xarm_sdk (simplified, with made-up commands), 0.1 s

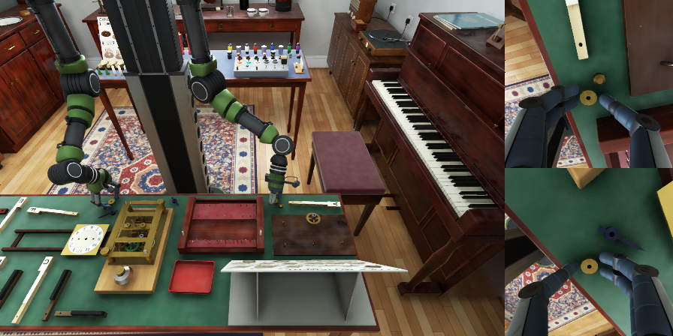R 321 -163 819, 0 0 -100, 87 -50 0, 31, tips 0 -24 146, 12 24 147, -12 23 146. L 327 487 819, 0 1 -100, 94 -34 0, 30, tips 0 24 145, 12 -23 146, -12 -23 146. Base. Camera 980 401 1655, -71 0 -71, 1 100 -1
right.set_servo_cartesian([321.1, -162.8, 819.3, 180.0, -0.2, 60.1])
right.set_gripper_position(207)
right.move_thumb(0.0, -24.4, 145.6)
right.move_index(11.5, 23.6, 146.5)
right.move_middle(-11.5, 23.1, 146.3)
left.set_servo_cartesian([327.0, 486.5, 819.3, 180.0, -0.3, 70.2])
left.set_gripper_position(203)
left.move_thumb(0.0, 24.1, 145.0)
left.move_index(11.5, -22.9, 146.1)
left.move_middle(-11.5, -23.5, 146.3)
base.move(0.0, 0.0, 0.0)

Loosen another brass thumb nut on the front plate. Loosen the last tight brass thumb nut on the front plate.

right.set_servo_cartesian([321.1, -162.9, 839.2, 180.1, -0.2, 60.1])
right.set_gripper_position(208)
right.move_thumb(0.0, -24.3, 145.6)
right.move_index(11.5, 23.7, 146.5)
right.move_middle(-11.5, 23.3, 146.2)
left.set_servo_cartesian([327.1, 486.4, 838.9, 180.0, -0.3, 70.2])
left.set_gripper_position(205)
left.move_thumb(0.0, 23.6, 145.0)
left.move_index(11.5, -23.0, 146.0)
left.move_middle(-11.5, -24.1, 146.3)
base.move(0.0, 0.1, 0.0)
